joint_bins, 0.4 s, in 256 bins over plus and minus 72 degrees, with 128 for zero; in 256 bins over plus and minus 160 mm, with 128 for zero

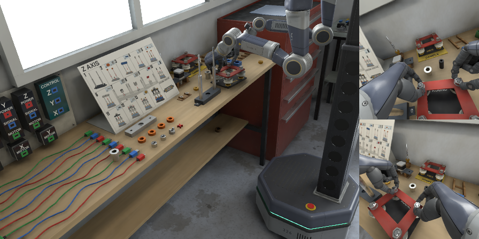R joints -41 7 20 89 20 -53 15, 460 51 80, -9 52 -85, 99 17 0, 4, tips 14 33 124, 16 60 125, 7 44 63, -10 41 57, -22 41 51. L joints -49 -2 49 101 11 -60 14, 473 157 79, 5 -30 -95, -99 -17 0, 5, tips 15 -33 124, 16 -61 125, 7 -45 63, -10 -42 56, -22 -42 51. Torso joints 670. Base. Camera -336 1414 698, 56 -65 -51, -79 -61 -8

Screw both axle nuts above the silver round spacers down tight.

137 137 129 119 146 114 95 13 126 118 130 127 137 131 128 127 129 128 127 129 128 127 129 124 124 120 130 106 130 165 13 127 137 131 126 117 131 128 129 128 129 128 128 128 128 128 128 128 128 128
